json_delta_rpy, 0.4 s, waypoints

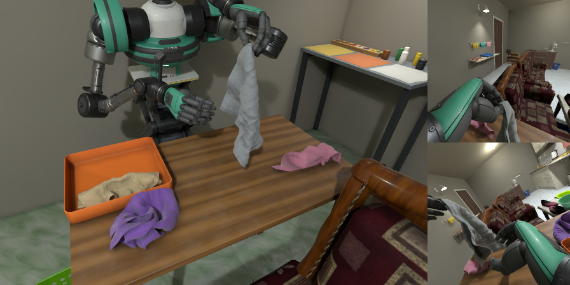R 529 -31 203, 40 87 -28, 92 -38 13, 41, tips 15 18 124, 21 75 126, 4 75 125, -12 75 122, -27 77 109. L 590 57 371, 58 -34 -74, -71 -66 -25, 0, tips 15 -43 122, 21 -57 125, 4 -56 124, -13 -53 122, -28 -54 109. Base. Camera 1140 -333 541, -73 38 -56, 46 89 1

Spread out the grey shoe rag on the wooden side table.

{"right": {"position": {"x": 11.3, "y": 36.3, "z": -5.6}, "rotation": {"roll": 0.2, "pitch": -1.3, "yaw": 5.7}, "grip": 0.38, "thumb": {"thumb_x": 0.0, "thumb_y": 3.0, "thumb_z": 0.0}, "index": {"index_x": 0.0, "index_y": -2.6, "index_z": 0.0}, "middle": {"middle_x": 0.0, "middle_y": -2.0, "middle_z": 0.0}, "ring": {"ring_x": 0.0, "ring_y": -2.2, "ring_z": 0.0}, "little": {"little_x": 0.0, "little_y": -2.1, "little_z": 0.0}}, "left": {"position": {"x": -0.7, "y": 0.3, "z": 0.2}, "rotation": {"roll": 0.0, "pitch": 0.1, "yaw": -0.2}, "thumb": {"thumb_x": 0.7, "thumb_y": -5.6, "thumb_z": -2.6}, "index": {"index_x": -0.8, "index_y": 5.4, "index_z": -2.1}, "middle": {"middle_x": 0.1, "middle_y": 1.5, "middle_z": -0.6}, "ring": {"ring_x": 0.0, "ring_y": -0.9, "ring_z": 0.0}, "little": {"little_x": 0.2, "little_y": -0.9, "little_z": 0.0}}}
